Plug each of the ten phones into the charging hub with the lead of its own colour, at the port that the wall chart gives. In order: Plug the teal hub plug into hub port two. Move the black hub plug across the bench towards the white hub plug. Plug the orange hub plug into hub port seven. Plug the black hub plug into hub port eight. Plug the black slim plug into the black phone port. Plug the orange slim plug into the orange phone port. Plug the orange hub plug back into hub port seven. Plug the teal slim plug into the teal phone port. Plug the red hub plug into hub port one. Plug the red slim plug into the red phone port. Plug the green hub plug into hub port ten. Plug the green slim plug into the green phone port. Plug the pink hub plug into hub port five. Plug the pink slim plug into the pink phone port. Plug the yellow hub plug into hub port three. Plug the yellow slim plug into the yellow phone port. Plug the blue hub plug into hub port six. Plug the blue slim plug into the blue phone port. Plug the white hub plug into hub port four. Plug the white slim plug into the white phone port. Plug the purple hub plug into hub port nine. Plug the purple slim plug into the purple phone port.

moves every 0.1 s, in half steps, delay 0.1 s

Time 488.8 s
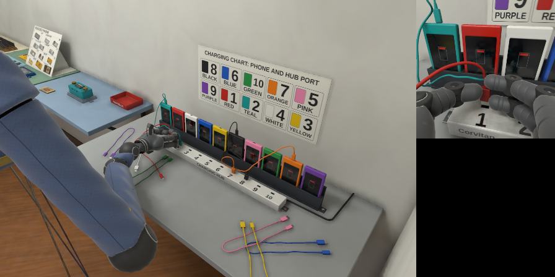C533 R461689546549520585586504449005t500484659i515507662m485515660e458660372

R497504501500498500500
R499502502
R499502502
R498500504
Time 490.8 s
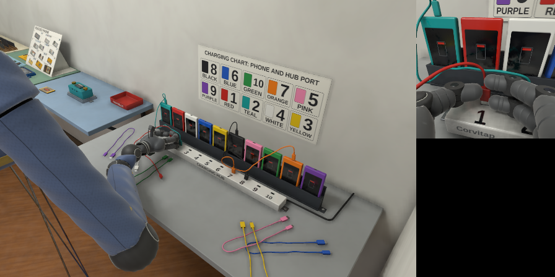C533 R462691547548520585586504450005t500484659i515507662m485515660e458660372

hold
R498500499t500517490i500485491m500487493
R498508499t500523484i500480486m500482489
R498514499m500481489
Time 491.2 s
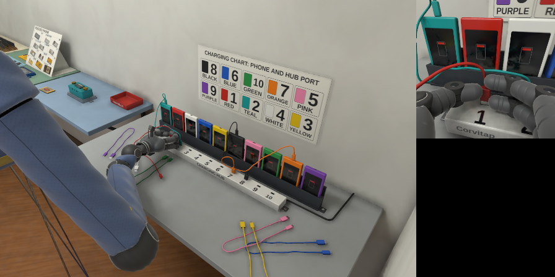C533 R462691547548520585586504450004t500484660i515507662m485515660e458660372

R498522499i500480486
R497524501498500499500t500524483
R496520503494500499500
R496512503490500497500
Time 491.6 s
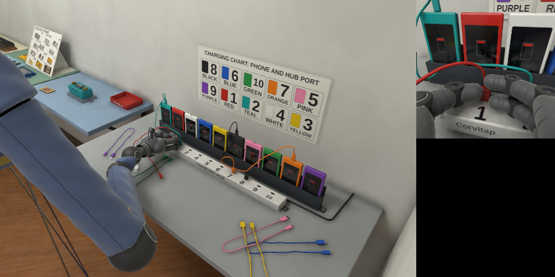C533 R461693547548520585587504450004t500484660i515507662m485515660e458660373

R495514504487500495500
R495516504487500495500
R497518501490500497500
R496518498
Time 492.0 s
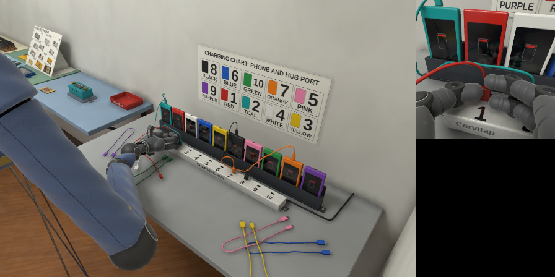C533 R461693547549525584587499450004t500484660i515507662m485515660e458660374

hold
hold
R496508498t500522484i500481487m500481489
R496500498t500514490i500491492m500489493
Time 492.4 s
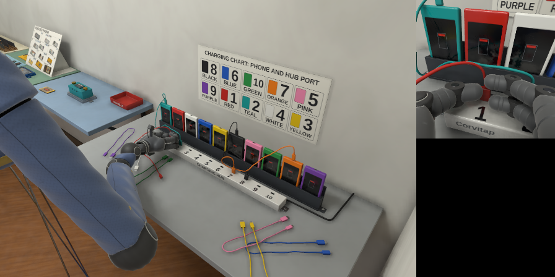C533 R461693547549525584587498450004t500484660i515507662m485515661e458660374

R496498498t500501497i500505497m500499498
Rt500495499i500512499m500504500
Rt500494500i500513499m500505500
Rt500494500
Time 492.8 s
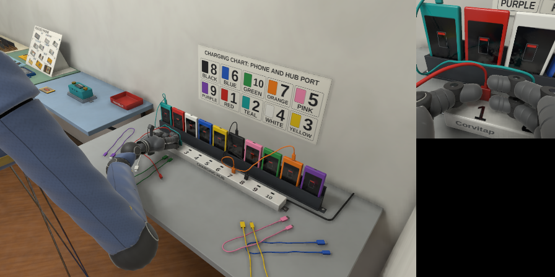C533 R461693547549526583587498450010t500482658i515514660m485516660e458660373

Rt500498500i500504500
hold
Ri500499500
hold
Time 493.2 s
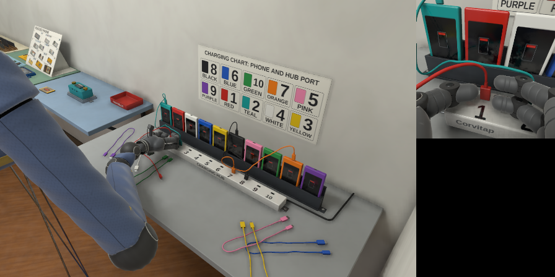C533 R461693547549526583587497450019t500479658i515520660m485520660e458660373

hold
hold
hold
hold
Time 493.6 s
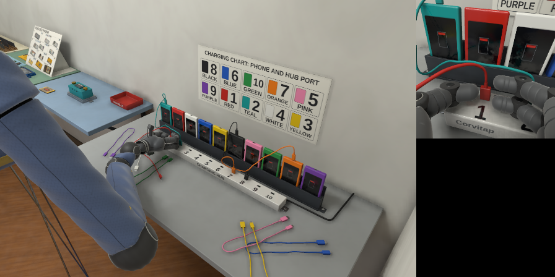C533 R461693547549526583587497450018t500479658i515519660m485520660e458660373

hold
hold
hold
hold
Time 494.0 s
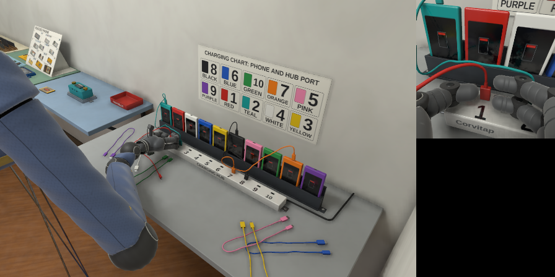C533 R461693547549526583587497450018t500479658i515519660m485520660e458660373

Rm500500501
hold
hold
hold
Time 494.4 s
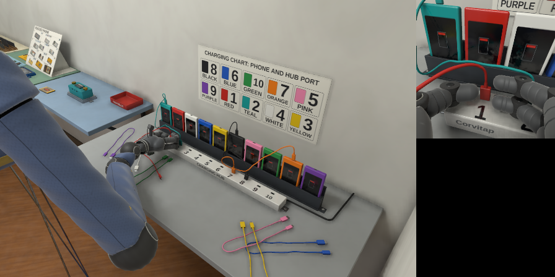C533 R461693547549526583587497450018t500479658i515519660m485520661e458660373

Rm500500499
hold
hold
hold
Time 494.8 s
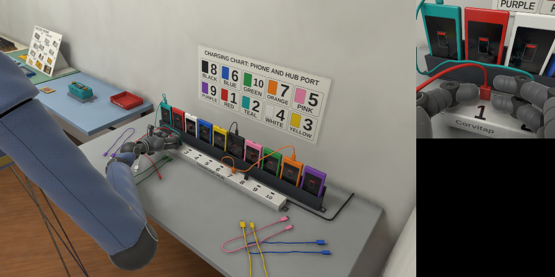C533 R461693547549526583587497450018t500479658i515519660m485519660e458660373

hold
R493496492494500503500t500495500i500505500m500506500
R487496482484500507500t500486500i500514500m500514500
R479494468476500514500t500485501i500515500m500514500e519486483
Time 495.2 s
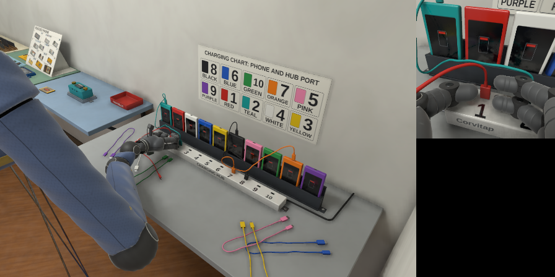C533 R460693546548529582587497450023t500477658i515522660m485522660e458660373

R474492460470500518500t500490501e524482481
R472490455466500520500i500505500e524482481
R471490454466500520500t500499500e520484484
R469490453466500520500t500500499e516486484
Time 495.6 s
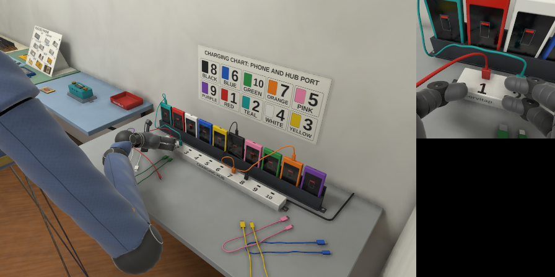C533 R455692537543552574587498451048t500464659i515535660m485534660e462658369

R469488453467500518500
R471488454471500516500
R472488459476500514500
R474488465477500512500e395556474
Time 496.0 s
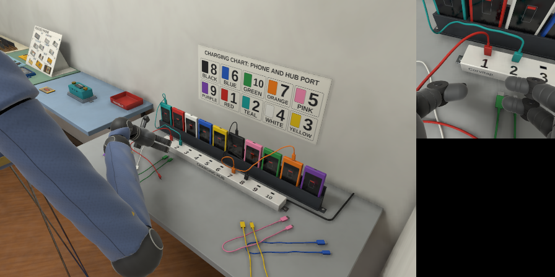C533 R449691527536571561587498451048t500464658i515535660m485534660e462657366

R475488463480500512500e354572483
R475488463481500510500
R473488462484500509500
R472488459484502509500
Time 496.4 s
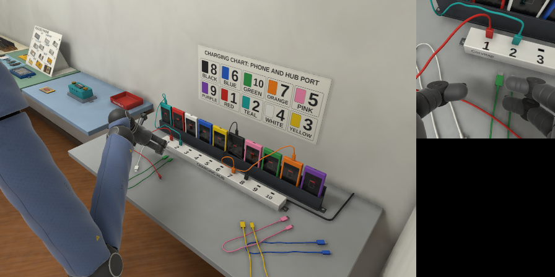C533 R445689520529581551588498452048t500464658i515535660m485534660e437669362

R469484453484502507500
R467480452487502507500
R475480463
R485486478
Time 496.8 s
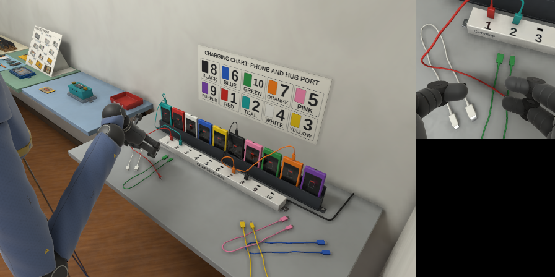C533 R439686509525587543587499451048t500464658i515535660m485534660e401678365

R493492492498500499500
hold
hold
hold
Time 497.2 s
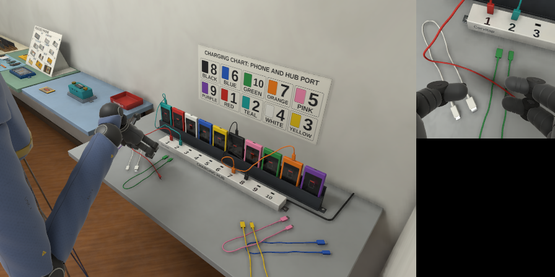C533 R438685507525587542587499451048t500464658i515535660m485534660e399678364

R497498501498498499500i500499500m500499500
R499494497497494496500t500509500i500491500m500491500
R501490494498486492500t500511500i500488500m500488500
R507488483492464477500t500511500i500488500m500488500
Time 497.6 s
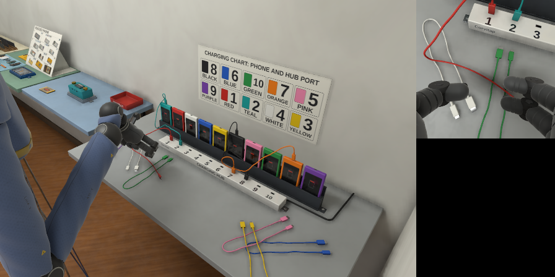C533 R438684507525587542589497454040t500468659i515531660m485530660e399678364

R514490475486442463500t500504500i500497500m500497500
R519492469480426453500t500503498i500497498m500497498
R519494469475420450500t500498500i500497500m500497500
R515496472473418449500t500502500i500496500m500496500
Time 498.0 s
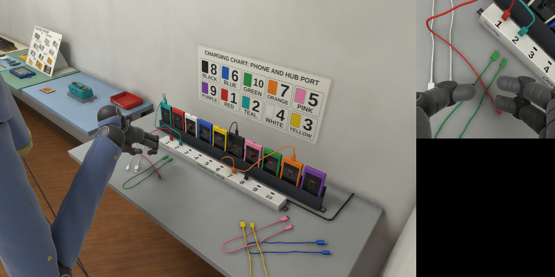C533 R442683502530584544595468497024t500476658i515523659m485522659e407676357

R516498475472418448500t500503501i500496501m500496501
R516500475471420450500t500505501
R515500476470424451500t500502500i500498500m500499500e600460473
R509502480471432457500t500509495i500492496m500492496e600456484
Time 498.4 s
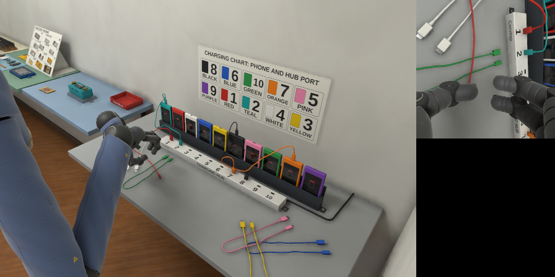C533 R446682496535581546561443554017t500479659i515519660m485518660e429668348

R510500482474440460500t500501499i500499500m500499500e602450493
R505502487475446466500t500506497i500495498m500495498e591452500
R504502489476450469500t500497503i500504502m500504502e582454504
R503504490479456472500e575454509
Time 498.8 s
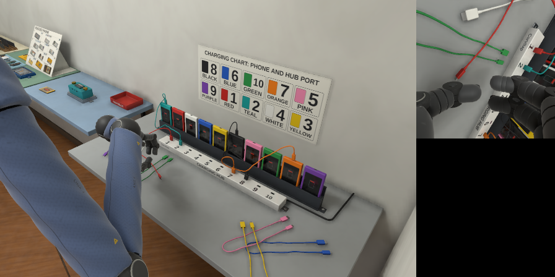C533 R449682492539579547514444582008t500484656i515514658m485514658e457655347

R501504489480458475500e581446515
R506502489480460475500e579444518
R506504489480462475500e569446520
R506504489480464475500e571444525
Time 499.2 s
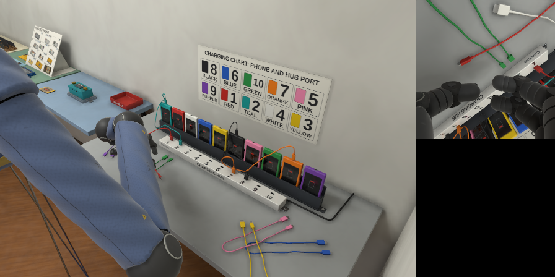C533 R451682490540578548478457588015t500481659i515518660m485518660e475643351

R506502489478462474500e571440528
R507500488476456473500e564438533
R507500488473454471500e563442535
R509500487471448466500e560432533
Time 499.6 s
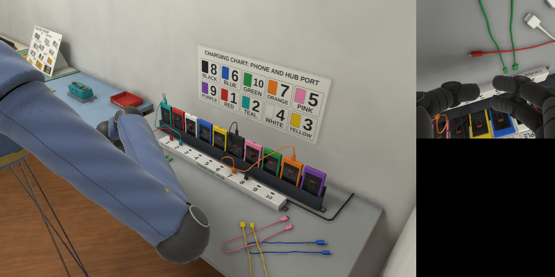C533 R452683488541577548446479581015t500481659i515518660m485518660e490631359

R509500487466442463500e559430530
R509500484461436458500e553432525
R509498484458432456500e538448523
R509500484456430455500e522470522
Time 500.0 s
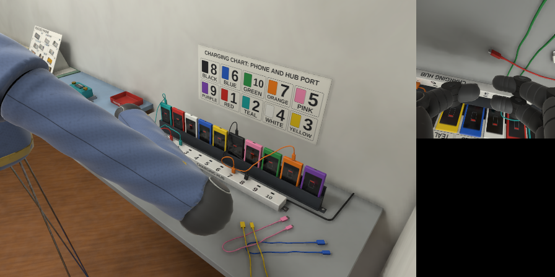C533 R455683484543577548415516551015t500481659i515518660m485518660e501618366

R509498487456430455500e509486516
R509498489457432458500e498504504
R506498489460436462500e480522482
R504498489460440464500e464544466
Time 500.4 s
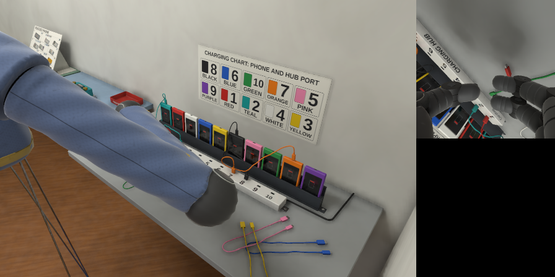C533 R457684482543578546414551495015t500481659i515518660m485518660e504616369

R503498490466448467500e460544464
R498496495478466478500e474528477
R496496500489482487500e487514486
R493492505493488492500e477526480
